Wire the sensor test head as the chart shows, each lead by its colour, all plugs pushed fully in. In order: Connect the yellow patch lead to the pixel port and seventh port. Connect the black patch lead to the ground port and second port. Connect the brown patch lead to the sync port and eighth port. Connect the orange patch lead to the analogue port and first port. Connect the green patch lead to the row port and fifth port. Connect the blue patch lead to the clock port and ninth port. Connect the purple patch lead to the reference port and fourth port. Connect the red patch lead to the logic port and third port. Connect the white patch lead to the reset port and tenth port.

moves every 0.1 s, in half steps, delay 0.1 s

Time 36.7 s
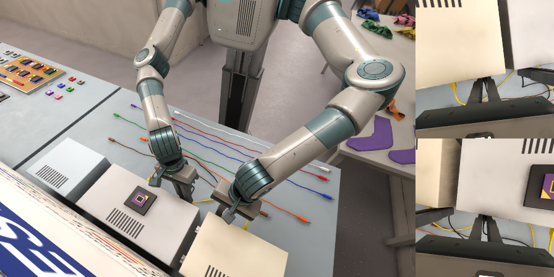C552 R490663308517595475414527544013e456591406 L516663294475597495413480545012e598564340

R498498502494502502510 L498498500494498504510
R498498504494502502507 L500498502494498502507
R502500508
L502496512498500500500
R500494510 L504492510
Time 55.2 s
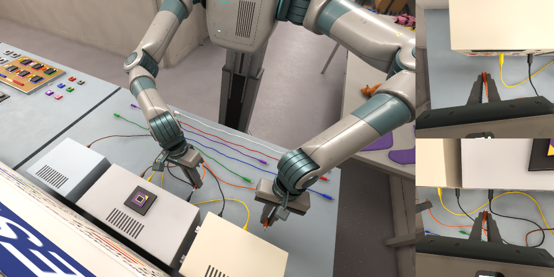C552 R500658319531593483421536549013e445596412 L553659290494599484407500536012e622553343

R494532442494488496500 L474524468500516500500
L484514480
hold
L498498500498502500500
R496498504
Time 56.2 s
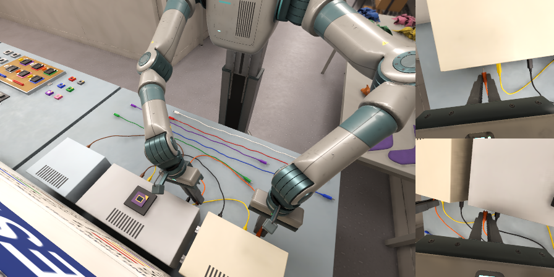C552 R500663309535592482418539542013e459592405 L548663284492599485411500546012e615558341

hold
R498496508
hold
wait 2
R498496500 L496496500
R494496496 L494496496498500500500
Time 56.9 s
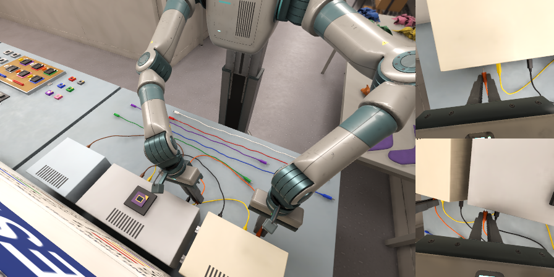C552 R500662309535592482418539542013e459592405 L548663284492599485411500546012e615558341

R494496492498500502500 L492498492
R492498492 L492498490
R494496492 L492498490
R494496494 L494496492
L494496496
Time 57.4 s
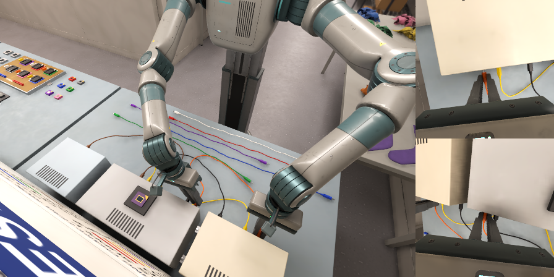C552 R498662307534592482418539542013e461591404 L547663282492598484411500546012e613559341

R496496500
hold
hold
hold
R492496492 L492498490
R488496484 L488498482
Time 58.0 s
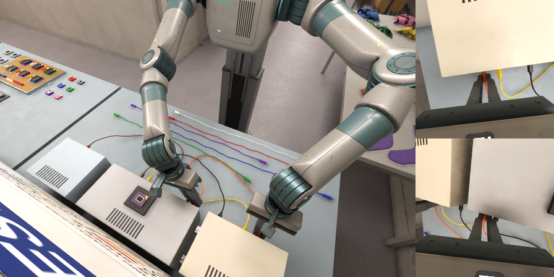C552 R498662307534592482418539542013e463590403 L547663282492598484411500546012e612559341

R486496478 L484498474
R488496482e600442466 L482498472
Re582452476 L484498472
hold
R494498494496502502500 L488498482
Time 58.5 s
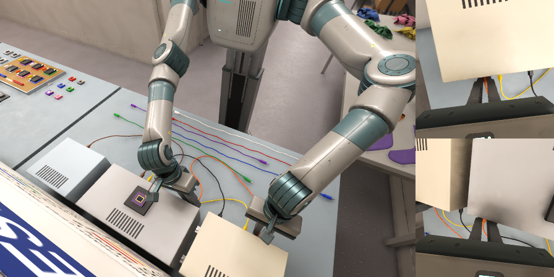C552 R497662304535592484418539542013e477582398 L546663279493599486411500546012e608561340

hold
hold
hold
R496496496e468528510 L494498492
R500496504496502500510e438556520 L498498502494500504510
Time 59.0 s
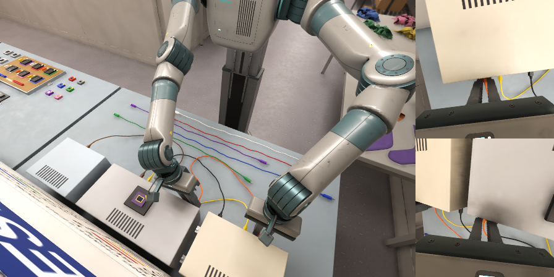C552 R497662304534592483418538542013e479580398 L546663279493599487411500546012e607561340

R500498506496502500507e438556522 L500498504494500504507
R500500512498500500500
hold
R498492512 L504490508
R496472520500502500500 L504484510
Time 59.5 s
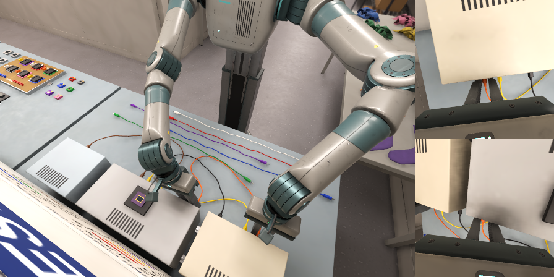C552 R496663304534592482418538542020e469589401 L545663279492598484411500546019e610560340

R486456530500506500500 L504476512
R466452550500512502500 L504468516500494500500
R450460568500518504500 L504464520500490500500
R436472582502522504500 L506462524500484500500
R420484598502528506500e388558578 L506466538500478498500
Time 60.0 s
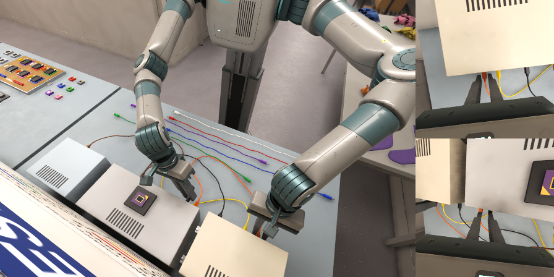C552 R492655311531593479420537548020e455595408 L547658281492598484409500543019e613557341

R406494614504536508500e386558592 L506470550500470500500
R394502626504542510500e388558604 L506482564500464500500
R388502630504544510500e394546606 L504490568500460500500
R386504630506546510500e404538606 L502500570500458500500
R386506630508548510500e412530604 L500504568502458500500
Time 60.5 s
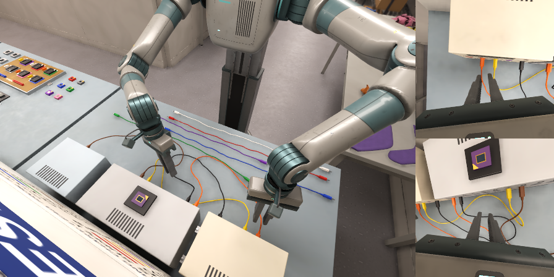C552 R472655334519595474433531568020e430607427 L548654292496598482402500521019e618551342

R386506630508550510500e422524602 L500506566502458500500
R386506630510552510500e428518600 L500506566502458500500
R386504630510554510500e434512600 L502504564500458500500
R386504630512554510500e440508598 L500504564500458500500
R386506630512554510500e446504596 L500504562500458500500
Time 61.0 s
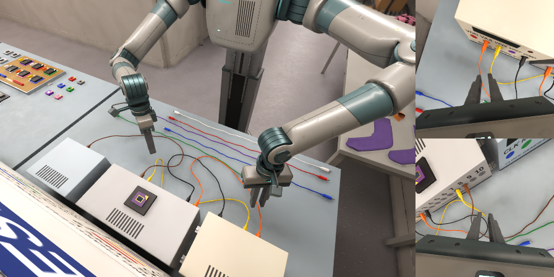C552 R449656360503597475460524588020e413612449 L548656305501598482400500492019e619550342

R386506628512554508500e448500596 L500504562502458500500
R386506628512554508500e440478596 L500506562502458500500
R386504630514552508500e438464596 L502506562500458500500
R386504630514552506500 L502508564500458500500
R388504630514550506500 L502510564500458498500
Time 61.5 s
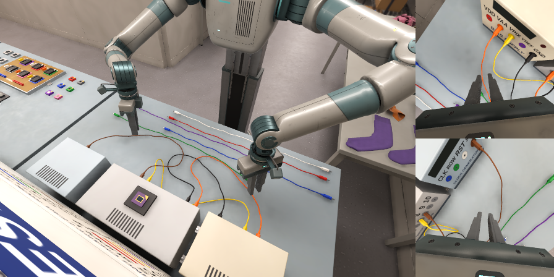C552 R426657385489598485494515599020e401610470 L548657317506598483407500463019e618550342

R390504630514550504500 L502516564502458500500
R390504628514548504500 L502520562500458500500
R388506628514546502500 L502528560500460500500
R390510628512544502500 L502532558500462500500e478520494
R396526622512540502500e484476570 L504536554502466500500e478524496
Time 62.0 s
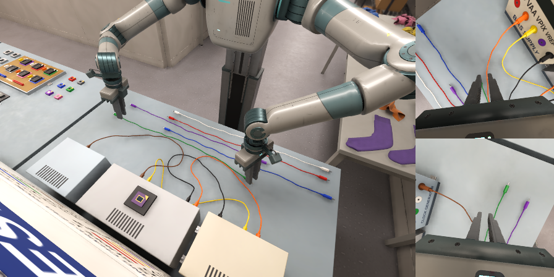C552 R403659411484599499527506596020e392603492 L548661329511598486422500438019e616553342

R406544612510536500500e490478588 L504536546500470500500
R426554588508528500500 L504532536500478500500
R446554566506520500500 L504528528500484500500
R470538538 L502520518
R486520518502506502500
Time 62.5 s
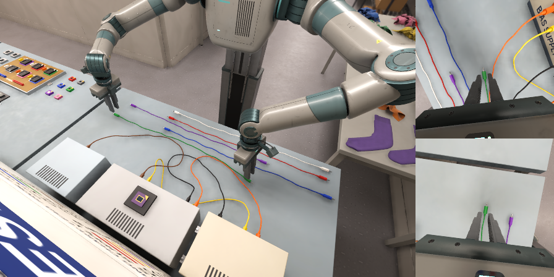C552 R386668430485599508547500588020e390598509 L548668337514598488434500425019e612557341

hold
R502500502
L504498502
hold
hold
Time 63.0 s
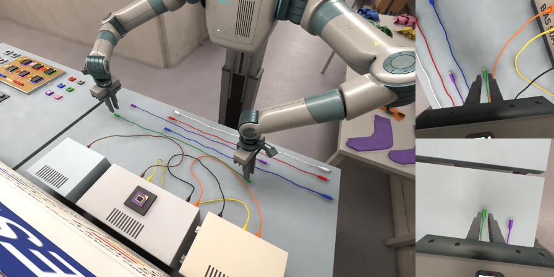C552 R385670431485598509549500587020e390598510 L548669338514598489435500424019e612559341

hold
R504498498 L504500500
R506498498 L506500500
hold
hold
hold
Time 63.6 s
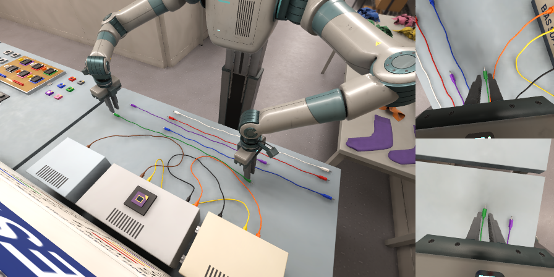C552 R386670431485598509549500587020e390599510 L549669338514598489435500424019e612559341

hold
R498516500 L500516500
R496534500498500500500 L500536500
R498548500 L500550500
R498550502 L500552500
R500542500 L500544502
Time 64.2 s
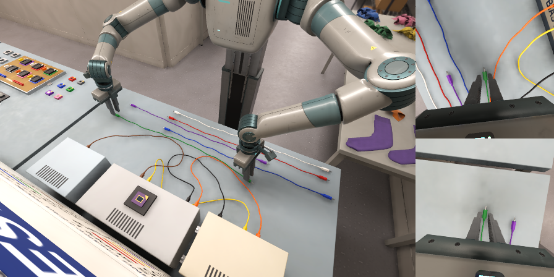C552 R385675431485598508549500587020e390600510 L549675337514598489435501424019e611561341

R502530502 L500532502500500502500
hold
R502506502
hold
hold
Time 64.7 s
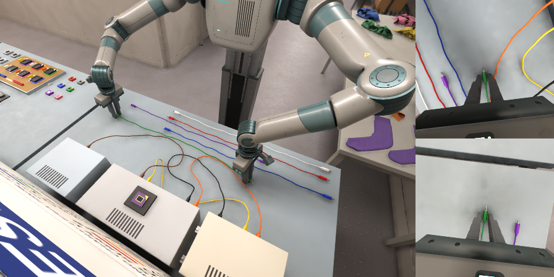C552 R385680431485598508549500587020e392603510 L549680337513598489435500424019e610566341

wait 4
L500500502
hold
hold
R502498500500500500481 L500500502500500500481
hold
hold
R502498502 L502500502
R504484498500496500500 L498488502500502500500
R506458492500490500500 L492466502500508500500
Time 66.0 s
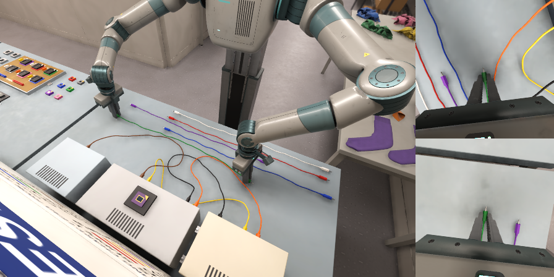C552 R385680431485599508549500587013e392603510 L548680337513598489435500424012e610566341

R510428474500474500500 L478436500500518500500
R516404454500454500500 L458408498500532500500
R524400432500438500500 L430400496500546500500
R532414412500430500500 L398408496500556500500e428442490
R536438398500426500500 L376432494500564500500e404456492
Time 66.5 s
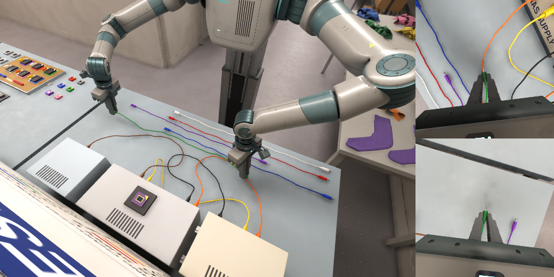C552 R387667424483599505529500596013e389598506 L542668337511598487424500435012e608559340

R538460390500424500500e506508408 L360456494500568500500e388470496
R538476388500422500500 L356476494500568500500e386488500
R540484388500422500500 L356484494500570502500e384494506
R540484388498422500500 L356484496500570502500e388500510
R542488388498422500500 L356488496500570502500
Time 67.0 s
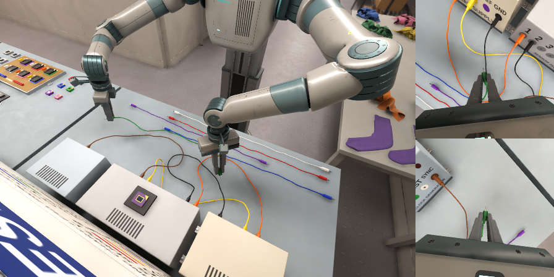C552 R394659402484599496476500597013e390598489 L515659336505599484403501476012e587552339

R542486386498422500500 L352486496500570502500
R544488380498422500500 L350490496500568502500
R538494376500424500500 L354498484498566502500
R526506370498426500500 L368512468498560502500
R510522380498436502500 L394526454498548502500
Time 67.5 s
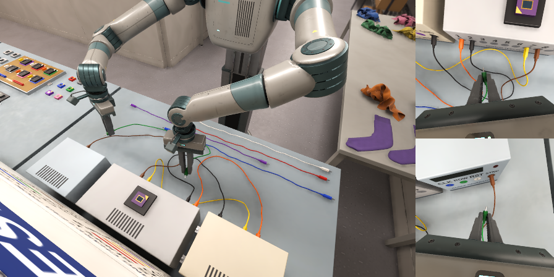C552 R402657379489599488429500571013e394598470 L484657334497599484403501524012e564554343

R494532400498454502500 L428534448498532502500
R488530432498474502500 L460530456
R490518464 L484518472
hold
R500500500
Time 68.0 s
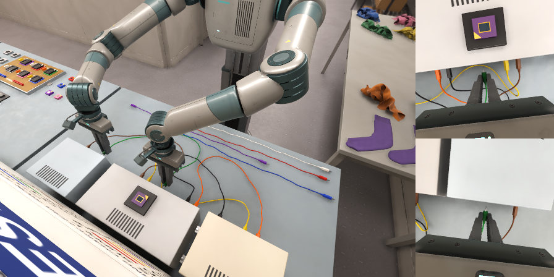C552 R401663360493599485411500546013e400597455 L469663325493599485411500545012e552562348

hold
hold
hold
R502498500
hold
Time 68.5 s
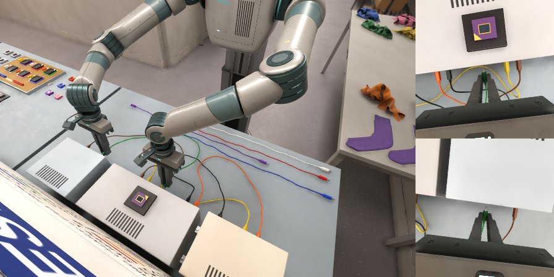C552 R401663359493599485411500546013e400597455 L469663325492598484411500545012e552563348

L504498500
hold
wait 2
R500498496 L502498498
R498498492498498502500 L500496494500502502500
R496498486 L496496488
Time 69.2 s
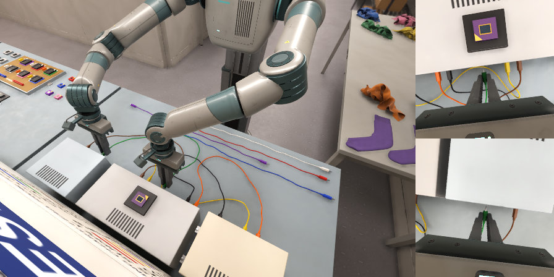C552 R401663359493599485411500546013e400597455 L469663324492598484411500545012e552563348

R494498482 L494498484
R492496478 L492498480
R490496476 L490498476
R486496472 L488498470
R486498470 L486498468
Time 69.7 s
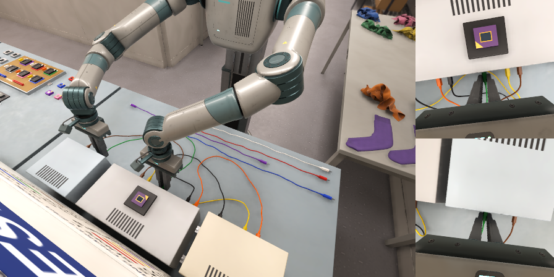C552 R399663356493599485411500545013e402596452 L467663321492599485411500546012e551564349

R486498472 L488498470
hold
hold
hold
L492500480
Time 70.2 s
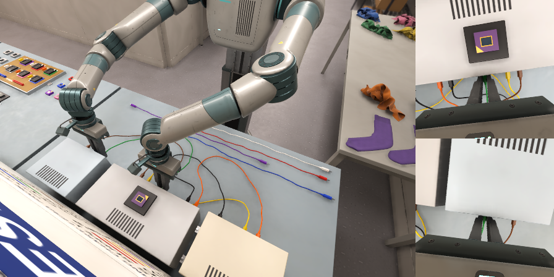C552 R399663354493599486411500545013e404595448 L466663320493599486411500546012e548567351

hold
R494498486 L494500486
R498498496 L500500496
R502498500494500502510 L502500500494500502510
R502498502496500502507 L504500502496500502507
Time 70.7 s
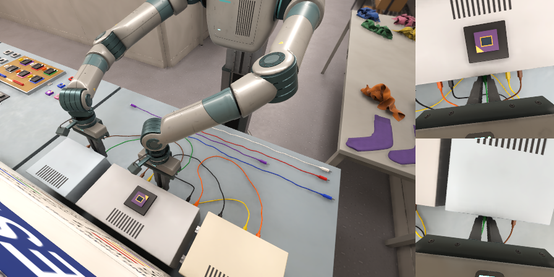C552 R399663354493599486411500545013e403595448 L466663320492599486411500546013e548566350

hold
L506492508
R508488508 L510478512498498502500
R508476512e500502502 L514456518498496500500
R512462518498506500500 L540444522500488500500
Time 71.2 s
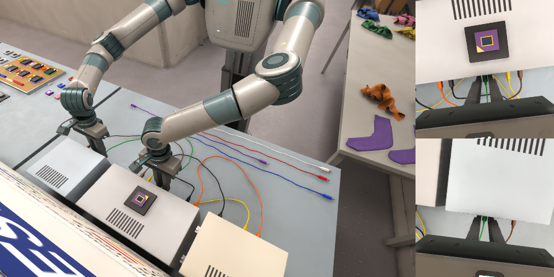C552 R399663354492598484411500545020e402596451 L467662320492598484411500545019e550564349

R520452528500514500500 L584448520500480500500e570444470
R534452538500526500500 L628464512502470500500
R556464550500536500500 L660482504502462500500
R570482560500544500500 L674494500502456500500
R574494564500546500500 L680502498502454500500
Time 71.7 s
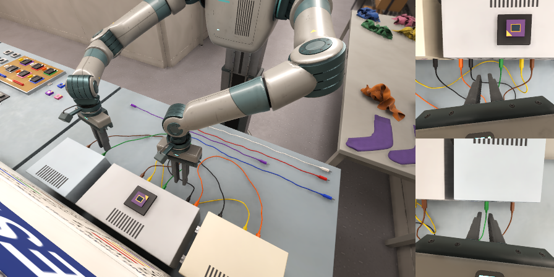C552 R405655361490598485418500558020e400595455 L487654323494598482404500529019e566554343

R572500564502548500500e508536516 L678506498502452500500
R570504562502548498500 L678506496502450498500e634490490
R570506560502550498500e514538506 L678506496502448498500e634488498
R568506558500550500500e512530504 L678504498502446498500
R568506558500548500500e504518500 L678506498500446498500
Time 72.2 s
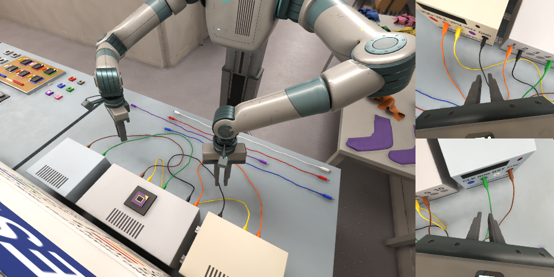C552 R419655374486598489442500582020e400601460 L522655322500598482400499495019e595550339

R566502556500548500500e498494496 L676502498500444500500
R564504556502548498500e492478492 L676504498500444500500
R564504556502550498500e490472490 L676504498500444500500
R566506556502550498500e492470484 L676506498502446498500
R566506558500550498500e494470482 L674506498502446498500
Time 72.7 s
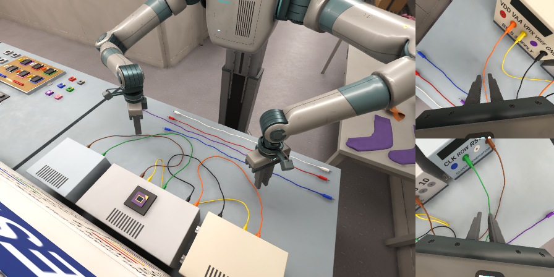C552 R432657385483598495473500596020e400601460 L558657321507598484410499457019e625549344

R566508558500550500500e494470480 L674506498502448498500e636528562
R568510560500548498500e496468478 L676506498500448498500
R570518562500548498500e500474476 L676504498500450500500
R570526562500548498500e508496482 L676504496500452500500
R564536560502546498500e514514486 L670516498500456500500
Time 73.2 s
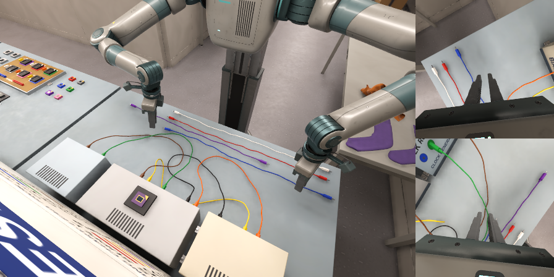C552 R446659396482598501507501600020e398595457 L594658320512599488431500427019e653553357

R556544552502540498500e516518488 L660534500500458498500
R542544542500532498500e514516490 L636550502500466498500
R532540532500524500500e510516494 L604558502500474498500
R520530522 L568550502498482498500e518526520
R510518514500508500500 L536530502e508516508
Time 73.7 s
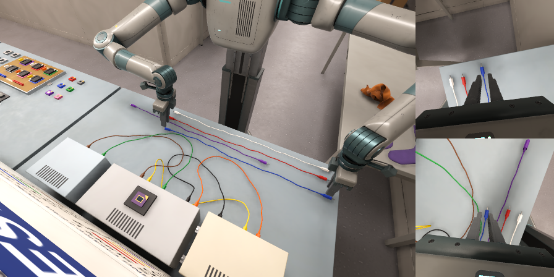C552 R456668405483598505531500595020e401597455 L622667319514599492452500412019e669556371

hold
hold
L500496502500500500500
R500498502
hold
